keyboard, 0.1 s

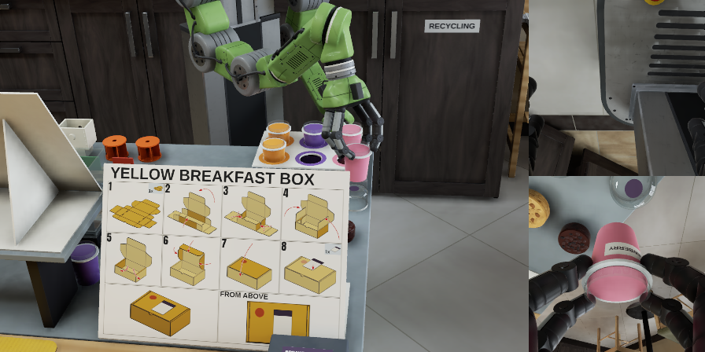R 153 663 1255, 18 94 -30, 86 0 50, 37, tips 19 -26 146, 18 27 146, -18 28 146, -18 -27 146. L 136 1136 1927, -14 97 21, -83 0 -56, 126, tips 18 74 147, 18 -74 147, -18 -74 147, -18 74 147. Base. Camera 1604, -3 50 87, 100 5 0

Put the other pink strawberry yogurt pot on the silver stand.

R> d2 f1 w24 e1 x15
